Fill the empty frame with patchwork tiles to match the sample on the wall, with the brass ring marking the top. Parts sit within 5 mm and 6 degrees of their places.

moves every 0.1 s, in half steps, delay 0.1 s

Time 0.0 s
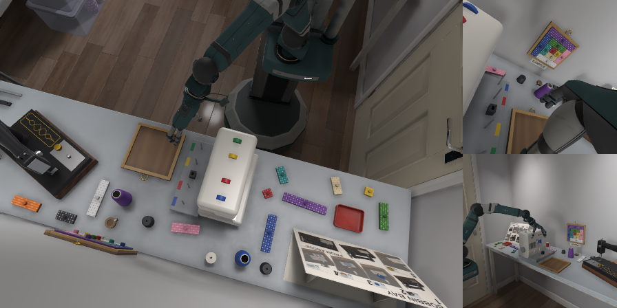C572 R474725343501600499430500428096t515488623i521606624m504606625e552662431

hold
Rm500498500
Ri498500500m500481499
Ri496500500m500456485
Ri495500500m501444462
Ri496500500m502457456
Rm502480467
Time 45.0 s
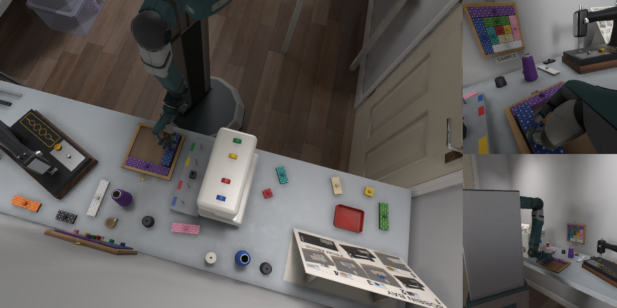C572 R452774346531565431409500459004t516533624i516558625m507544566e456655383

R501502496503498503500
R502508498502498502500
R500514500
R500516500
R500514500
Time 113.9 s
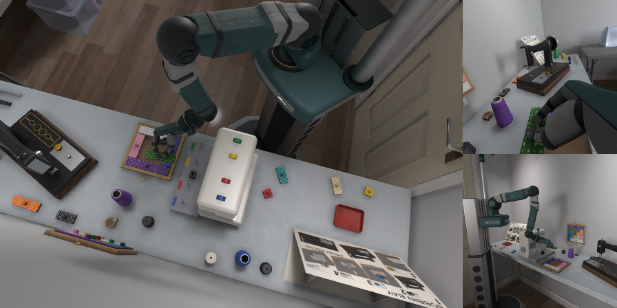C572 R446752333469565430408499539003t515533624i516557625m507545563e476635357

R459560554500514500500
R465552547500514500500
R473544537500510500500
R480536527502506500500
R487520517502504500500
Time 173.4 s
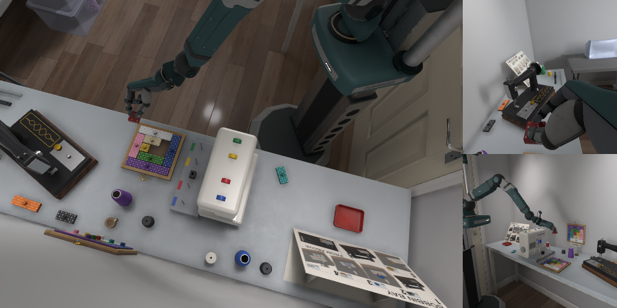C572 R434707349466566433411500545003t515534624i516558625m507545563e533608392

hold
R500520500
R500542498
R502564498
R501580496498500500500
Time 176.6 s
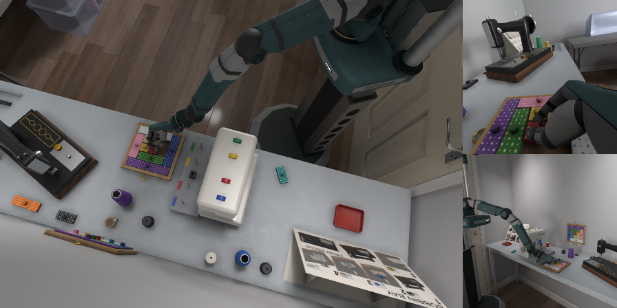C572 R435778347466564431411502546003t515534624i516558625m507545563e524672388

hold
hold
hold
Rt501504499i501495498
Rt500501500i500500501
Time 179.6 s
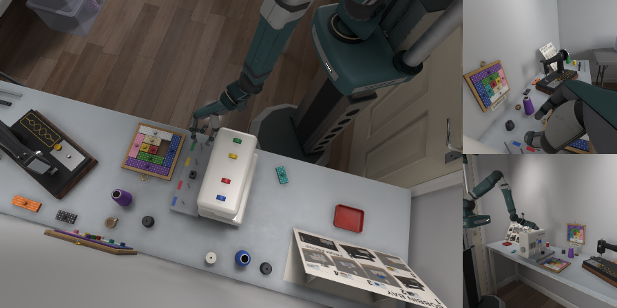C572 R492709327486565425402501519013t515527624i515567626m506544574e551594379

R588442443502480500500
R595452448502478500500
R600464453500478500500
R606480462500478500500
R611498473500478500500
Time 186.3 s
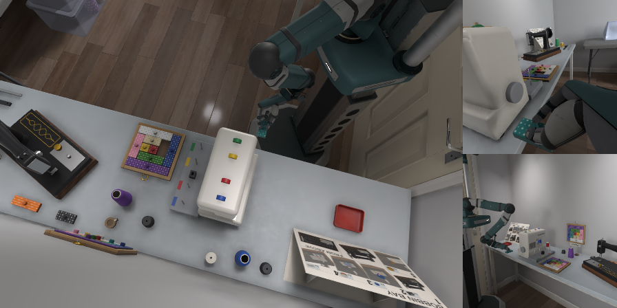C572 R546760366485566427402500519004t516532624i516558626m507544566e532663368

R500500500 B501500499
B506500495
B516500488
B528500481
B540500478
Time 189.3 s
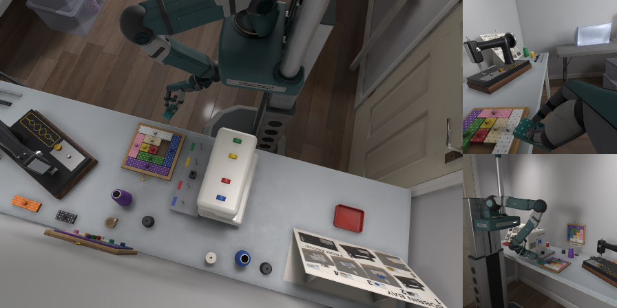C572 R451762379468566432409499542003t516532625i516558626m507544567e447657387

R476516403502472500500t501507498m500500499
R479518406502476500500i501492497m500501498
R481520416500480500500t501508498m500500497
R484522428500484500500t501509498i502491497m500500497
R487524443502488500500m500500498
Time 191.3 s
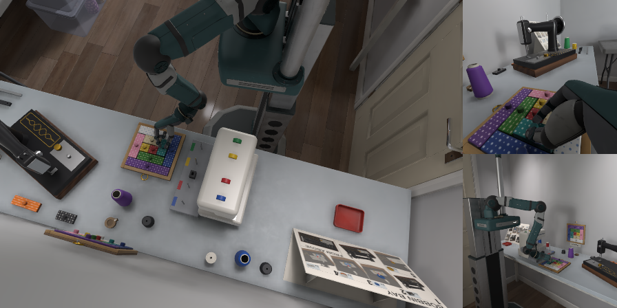C572 R444777349486567427401497517003t516533625i516558626m507544567e457661369

hold
R500502502
hold
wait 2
Rt500502499i500498499
Rt499500500i500499500
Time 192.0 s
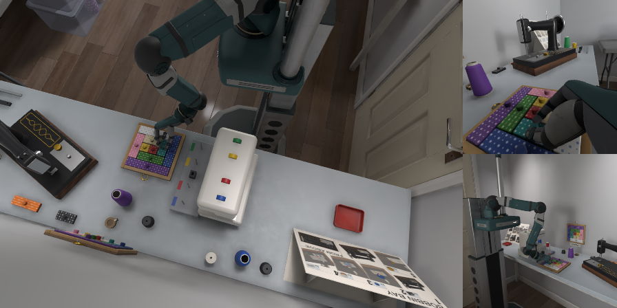C572 R444778349486567427401497517004t516532625i516558626m507544567e457662369

Rt500498500i500502500
Rt500496500i499504500
Rt500492500i499510499m500500502
Rt500494500m500499503
Rt500498500i500506500m500498504
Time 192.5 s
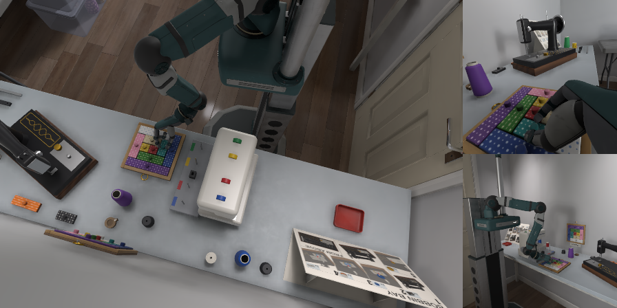C572 R444777349486567427401497517014t515526625i515566625m507544569e457662369

Rm500499504
R502490502
R505472503i500499500
R510454508m499501502
R520442516
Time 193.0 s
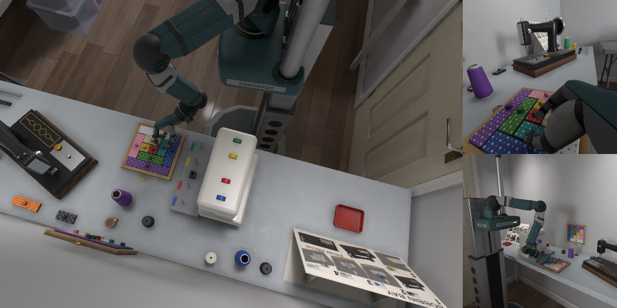C572 R445772350486567428401497517014t515526625i515567626m507543573e456657369

R530436526498502500500
R538434530
R540436530
R537442527500500500500
R530454524
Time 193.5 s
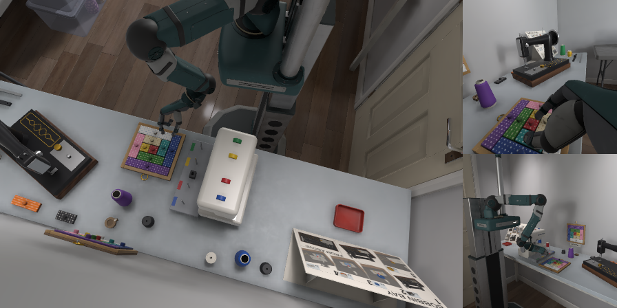C572 R454756357485567428402497518014t515526625i515567626m506544574e456646369

R525462519
R517474513498500500500
R507488505
hold
hold
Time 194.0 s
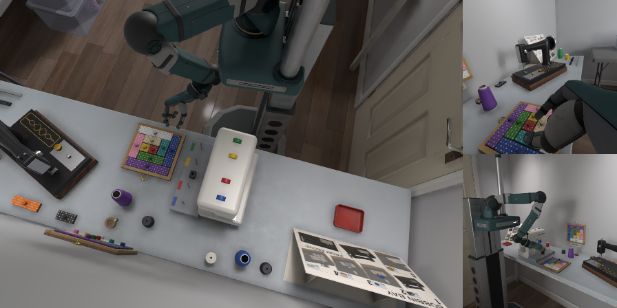C572 R458750360484567428402497519014t515526625i515567626m506544574e456643370

R500500500500500500500
hold
hold
R502500500
hold
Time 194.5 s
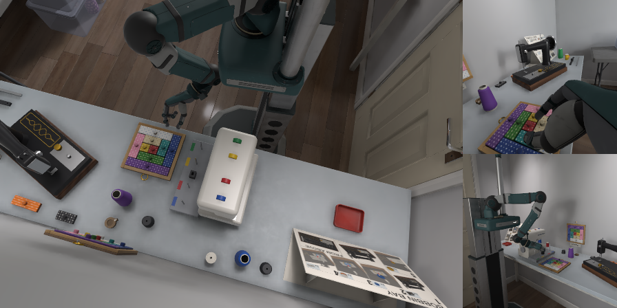C572 R458750360484567427402497519014t515526625i515567626m506544574e456643370

hold
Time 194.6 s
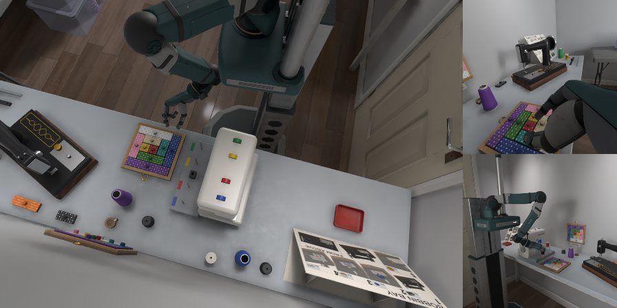C572 R458750360484567427402497518014t515526625i515567626m506544574e456643370

hold
hold
hold
hold
hold
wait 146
done
